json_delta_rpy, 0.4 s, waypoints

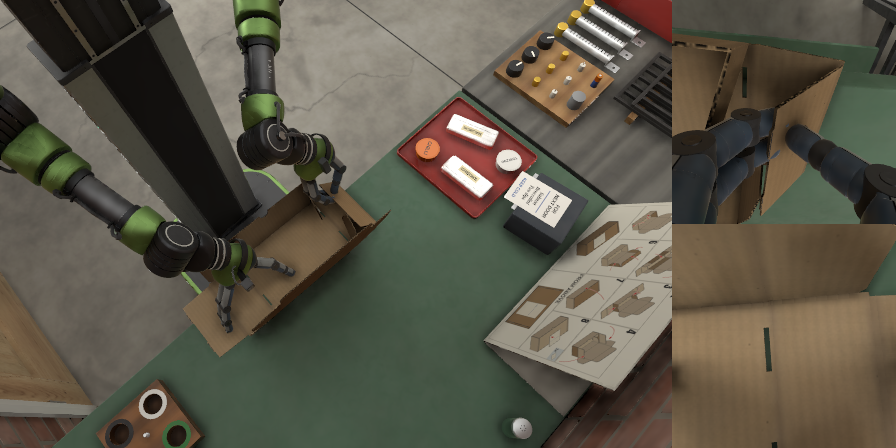R 393 -112 13, 47 -5 -88, -4 -100 4, 126, tips 0 -83 141, 12 84 141, -12 83 142. L 338 145 61, 29 5 -96, -1 100 5, 0, tips 0 10 144, 12 -5 146, -12 -9 148. Base. Camera 702 -137 989, -30 24 -92, 69 72 -4

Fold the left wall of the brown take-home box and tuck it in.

{"right": {"position": {"x": -1.8, "y": 0.2, "z": -7.9}, "rotation": {"roll": 0.5, "pitch": 0.4, "yaw": 0.9}, "thumb": {"thumb_x": 0.0, "thumb_y": 0.9, "thumb_z": -0.3}, "index": {"index_x": 0.0, "index_y": -0.1, "index_z": 0.1}, "middle": {"middle_x": 0.0, "middle_y": -16.0, "middle_z": 6.0}}, "left": {"position": {"x": 4.1, "y": -11.9, "z": 49.4}, "rotation": {"roll": -10.6, "pitch": 6.7, "yaw": -3.1}, "thumb": {"thumb_x": 0.0, "thumb_y": -10.3, "thumb_z": -3.6}, "index": {"index_x": 0.0, "index_y": 9.6, "index_z": -4.4}, "middle": {"middle_x": 0.0, "middle_y": 16.0, "middle_z": -9.0}}, "base": {"forward": 0.0, "left": -0.1, "turn_left": 0.0}}
